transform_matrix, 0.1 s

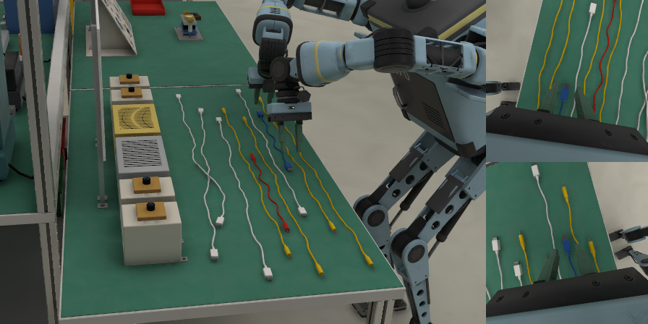R 496 -212 63, -10 -41 -91, -97 24 0, 32. L 568 139 66, 8 43 -90, 98 -18 0, 32. Base. Camera 1363 1635 868, -36 -82 -45, -92 38 5
right matrix: -0.213 -0.972 -0.103 0.496 -0.882 0.237 -0.408 -0.212 0.421 0.004 -0.907 0.063; gripper: 0.032
left matrix: 0.167 0.983 0.076 0.568 0.884 -0.183 0.430 0.139 0.436 -0.005 -0.900 0.066; gripper: 0.032
base: 0.000 0.000 0.000

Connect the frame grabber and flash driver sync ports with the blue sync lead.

right matrix: -0.205 -0.974 -0.100 0.497 -0.883 0.228 -0.409 -0.216 0.421 0.004 -0.907 0.052; gripper: 0.026
left matrix: 0.168 0.983 0.076 0.567 0.884 -0.184 0.429 0.133 0.436 -0.004 -0.900 0.055; gripper: 0.026
